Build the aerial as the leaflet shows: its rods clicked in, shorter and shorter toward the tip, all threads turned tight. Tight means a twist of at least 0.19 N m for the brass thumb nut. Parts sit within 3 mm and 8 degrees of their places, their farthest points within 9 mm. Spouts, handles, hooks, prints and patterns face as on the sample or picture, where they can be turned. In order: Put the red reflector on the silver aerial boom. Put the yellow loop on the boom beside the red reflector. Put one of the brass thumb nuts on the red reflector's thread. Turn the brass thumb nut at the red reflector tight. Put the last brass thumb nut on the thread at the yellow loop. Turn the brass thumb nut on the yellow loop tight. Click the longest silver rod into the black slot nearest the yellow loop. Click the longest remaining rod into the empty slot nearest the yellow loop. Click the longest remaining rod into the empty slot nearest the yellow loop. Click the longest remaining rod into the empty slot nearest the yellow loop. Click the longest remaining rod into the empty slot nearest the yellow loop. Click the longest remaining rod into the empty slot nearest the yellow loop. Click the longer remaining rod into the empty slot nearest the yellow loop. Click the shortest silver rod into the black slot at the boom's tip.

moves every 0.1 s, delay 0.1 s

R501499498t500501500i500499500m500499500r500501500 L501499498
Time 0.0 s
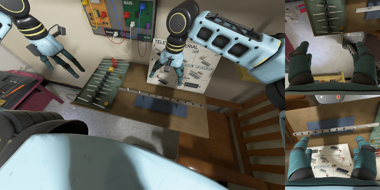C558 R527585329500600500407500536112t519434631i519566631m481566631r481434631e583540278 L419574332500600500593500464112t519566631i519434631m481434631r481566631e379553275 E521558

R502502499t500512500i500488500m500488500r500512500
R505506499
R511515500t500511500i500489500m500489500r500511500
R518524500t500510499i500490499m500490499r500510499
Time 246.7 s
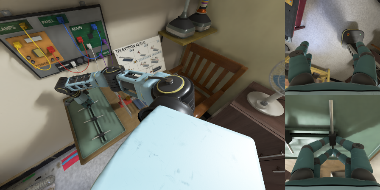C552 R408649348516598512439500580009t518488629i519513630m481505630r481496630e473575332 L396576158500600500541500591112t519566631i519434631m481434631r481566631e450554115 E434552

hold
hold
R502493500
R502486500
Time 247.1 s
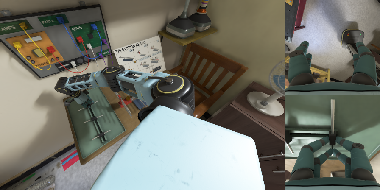C552 R408649348516598512439500580009t519488629i519513630m481505630r481496630e473575332 L396576158500600500541500591112t519566631i519434631m481434631r481566631e450554115 E434552

R502471501
R503458501
R509441503500498500500e513475522
R517430506499495500500e521470528
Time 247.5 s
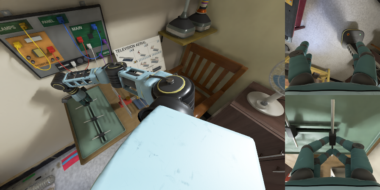C552 R409640348516598513439500580009t519488629i519513630m481505630r481496630e475572335 L396576158500600500541500591112t519566631i519434631m481434631r481566631e450554115 E434552

R530425511499491500500
R543427516498488500500
R555435521498484500500
R565444524497481500500
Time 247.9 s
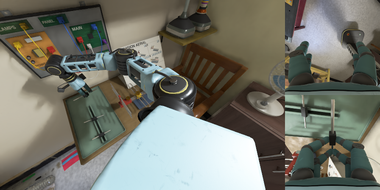C552 R417617352514598513432500573009t519488629i519513630m481505630r481496630e485563345 L396576158500600500541500591112t519566631i519434631m481434631r481566631e450554115 E434552

R573455527498478500500
R578464528498476500500
R581473529498475500500
R582480530498475499500
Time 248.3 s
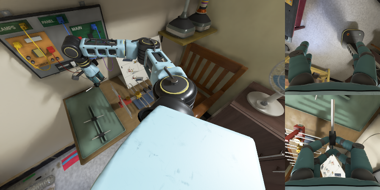C552 R439603360509599514417500555009t519488629i519513630m481505630r481496630e507557355 L396576158500600500541500591112t519566631i519434631m481434631r481566631e450554114 E434552

R583486531498475499500
R584491531499474499500
R584495531499474500500
R584499531499474500500e582482469
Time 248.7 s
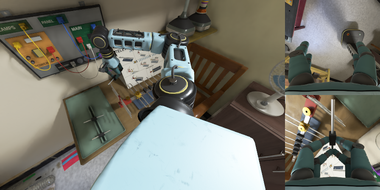C552 R464599369504599515405500530009t519488629i519513630m481505630r481496630e534552355 L396576158500600500541500591112t519566631i519434631m481434631r481566631e450554114 E434552

R584503530500474500500e575485462
R584506530500474500500
R583509530501474500500
R583512530501474500500
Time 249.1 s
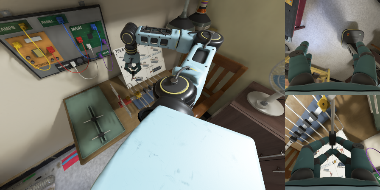C552 R490600379499599515400499502009t519488629i519513630m481505630r481496630e558547344 L396576158500600500541500591112t519566631i519434631m481434631r481566631e449554115 E434552

R582515529502475500500
R582518529502475500500
R581521529503475500500e526502466
R580524529503475500500e521508471
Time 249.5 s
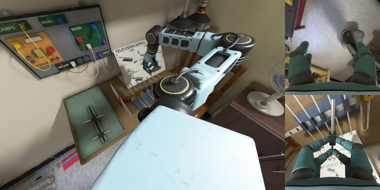C552 R515605388494599515403498475009t519488629i519513630m481505630r481496630e573544330 L396576158500600500541500591112t519566631i519434631m481434631r481566631e449554115 E434552

R575528528503476500500
R569531525503478500500
R557533521503482499500
R544532516503486499500
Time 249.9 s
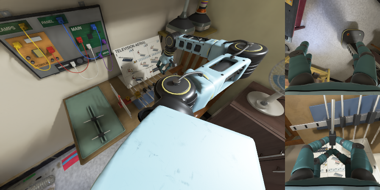C552 R538614397489598516413498452009t519488629i519513630m481505630r481496630e578547322 L396576158500600500541500591112t519566631i519434631m481434631r481566631e449554115 E434552

R529527510502491499500
R517521506
R508513502
hold
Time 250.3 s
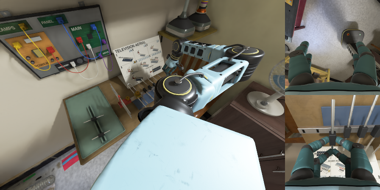C552 R547622400488598517418499443009t519488629i519513630m481505630r481496630e579550321 L396576158500600500541500591112t519566631i519434631m481434631r481566631e449554115 E434552

hold
hold
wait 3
R498499500
Ri501458467
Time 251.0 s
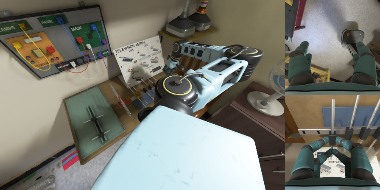C552 R548623400488598517418500443009t519488629i519513630m481505630r481496630e579550321 L396576158500600500541500591112t519566631i519434631m481434631r481566631e449554115 E434552

R498500499
R499500499
hold
hold
R500501499500499501500
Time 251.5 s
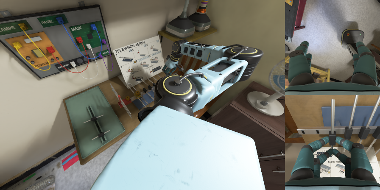C552 R547623400488598517418500443009t519488629i519513630m481505630r481496630e578550321 L396576158500600500541500591112t519566631i519434631m481434631r481566631e449554115 E434552

R501504499500498503500
R501506499499497503500
R501506499499498503500
R501506499
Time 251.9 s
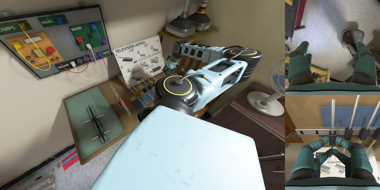C552 R547625400486598516419498441009t519488629i519513630m481505630r481496630e579551321 L396576158500600500541500591112t519566631i519434631m481434631r481566631e449554115 E434552

R500506500500499501500
R500507500
R500507500
R500506499
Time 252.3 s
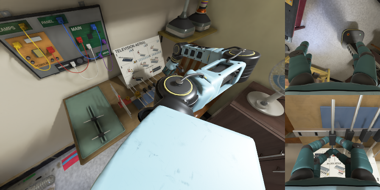C552 R547627400484598516420497440009t519488629i519513630m481505630r481496630e578552322 L396576158500600500541500591112t519566631i519434631m481434631r481566631e449554115 E434552

R500505499
R500508499
R501511500t499527485i501458467
R501514500
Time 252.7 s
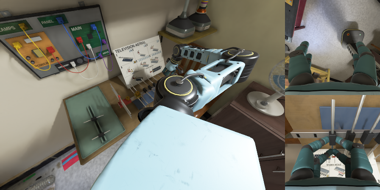C552 R547629400484598516420497440009t519488629i519513630m481505630r481496630e578552322 L396576158500600500541500591112t519566631i519434631m481434631r481566631e449554115 E434552

R501516499
R501516500
Rt500528484i500459469
R501506500
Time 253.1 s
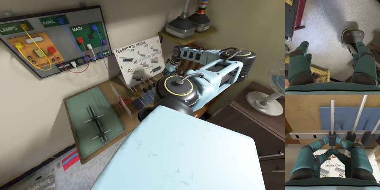C552 R548630401485597516420497440009t518487629i519512630m481505630r481496630e578553324 L396577158500600501541499591112t519566631i519434631m481434631r481566631e450554116 E434552

R501498500
R501497500
hold
hold
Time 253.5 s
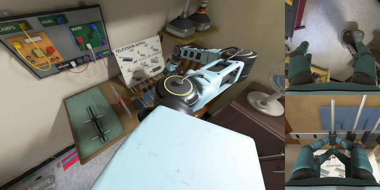C552 R548629400485598515420497440009t518488629i519513630m481505630r481496630e578552322 L396576158500600500541500591112t519566631i519434631m481434631r481566631e449554115 E434552

L500500499
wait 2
Rt500515493i500476487m500478486r500522486
R500497499t500499500i500499500m500501500r500501500
Rt500498500i500502500m500502500r500498500
Rt500496500i500504500m500504500r500496500
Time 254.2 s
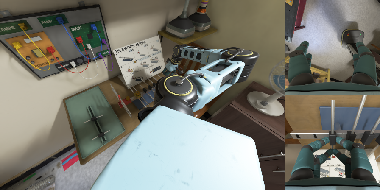C552 R548629400484598516420497440011t518487630i519514631m481506630r481495630e578552322 L396576158500600500541500591112t519566631i519434631m481434631r481566631e449554114 E434552

Rt500492500i500508499m500512500r500486500
Rt500491501i500508500m500512501r500486501
R500500500t500495501i500504500m500511500r500488500
Rt500500501m500506500r500494500
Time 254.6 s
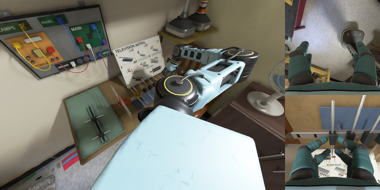C552 R548629400484598516420497440025t518479630i519521631m481515631r481485631e578552322 L396576158500600500541500591112t519566631i519434631m481434631r481566631e449554115 E434552

Rm500503500r500497500
Rt500501500
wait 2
R500494499
R500487499
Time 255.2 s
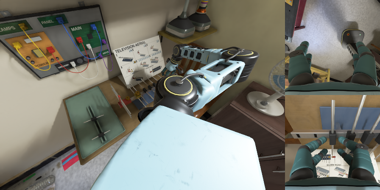C552 R548629400484598516420497440027t518479631i519522631m481521631r481479631e578552322 L396576158500600500541500591112t519566631i519434631m481434631r481566631e449554115 E434552

R499477499
R497468498500499500500e503496495
R488463492500496500500e504492492
R477462485500493499500e504490492
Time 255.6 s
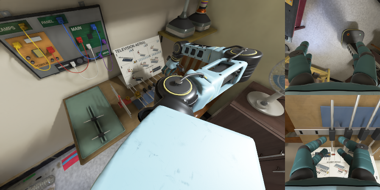C552 R547623400484598516420497440027t518479631i519522631m481521631r481479631e579551321 L396576158500600500541500591112t519566631i519434631m481434631r481566631e449554115 E434552

R461463475500488499500e503488493
R448466467499484498500e501490497
R439470461499481498500
R433474458499480498500
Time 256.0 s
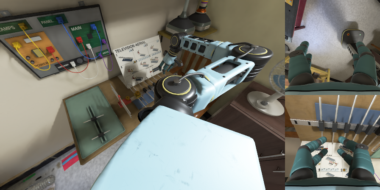C552 R537611394484598514427498432027t518479631i519522631m481521631r481479631e580547318 L396576158500600500541500591112t519566631i519434631m481434631r481566631e449554115 E434552

R431478456499479499500
R430481455499478499500
R429484455499478500500
R429487455499478500500e481504529
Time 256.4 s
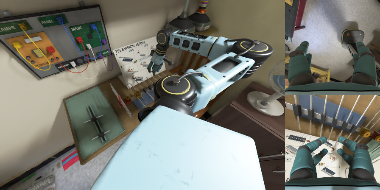C552 R516604381484598510443499418027t518479631i519522631m481521631r481479631e578545321 L396576158500600500541500591112t519566631i519434631m481434631r481566631e449554115 E434552

R428490454499478500500
R428492454500478500500
R428495454500478500500
R428497454499478500500
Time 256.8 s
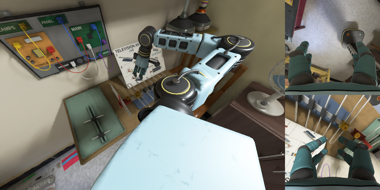C552 R494600367483598506464500407027t518479631i519522631m481521631r481479631e572545331 L396576158500600500541500591112t519566631i519434631m481434631r481566631e449554115 E434552

R428500454499478501500
R428502453499477501500
R428505453499477501500
R429509453499478502500
